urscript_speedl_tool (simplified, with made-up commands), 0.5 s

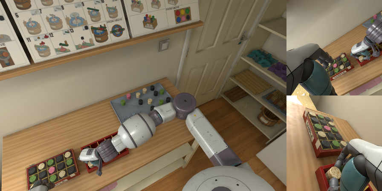R -284 982 342, -4 100 1, -96 -4 29, 15, tips 24 33 133, 26 82 136, 8 55 81. L -308 693 92, 1 100 1, 48 0 -88, 119, tips 21 14 152, 30 -130 154, 6 -130 154. Base. Camera 1024, 1 75 66, 100 -1 0

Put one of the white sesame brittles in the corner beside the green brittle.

right: speedl(in_tool([0.000, 0.000, 0.009, 0.00, 0.00, 0.00]), a=5)
right: rq_move(230)
right: set_thumb([0.000, 0.000, 0.000])
right: set_index([0.000, 0.000, 0.000])
right: set_middle([0.000, 0.000, 0.000])
left: speedl(in_tool([0.000, 0.000, 0.000, 0.00, 0.00, 0.00]), a=5)
left: rq_move(0)
left: set_thumb([0.000, 0.000, 0.000])
left: set_index([0.000, 0.000, 0.000])
left: set_middle([0.000, 0.000, 0.000])
set_base([0.000, 0.000, 0.000])
